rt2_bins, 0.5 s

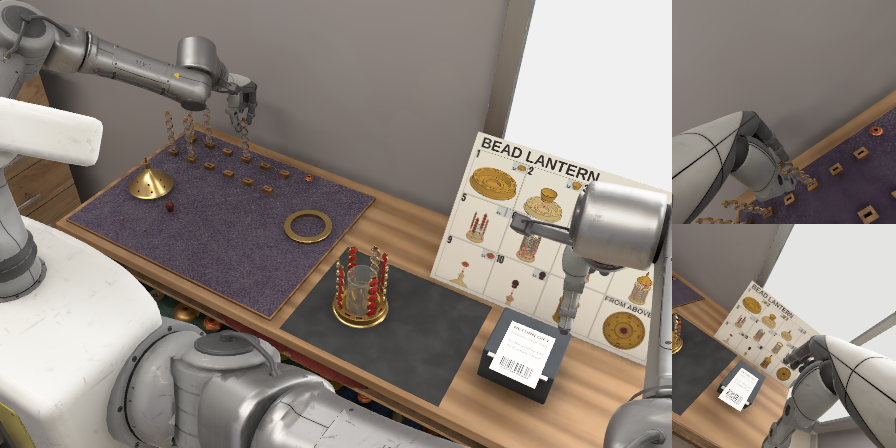R 474 -499 322, 0 0 -100, 100 0 0, 104, tips 9 -10 133, 25 112 135, 6 113 135, -11 113 131. L 823 302 117, 0 0 -100, -100 1 0, 9, tips 16 -32 134, 17 -69 136, 7 -47 80, -11 -43 71. Base. Camera -176 -509 939, 65 37 -67, 50 -86 2

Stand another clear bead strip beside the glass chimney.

0 128 128 128 128 128 128 0 128 128 128 128 128 128 128 128 128 128 128 128 128 128 128 128 128 128 252 128 123 128 128 134 128 128 128 128 128 128 128 128 128 128
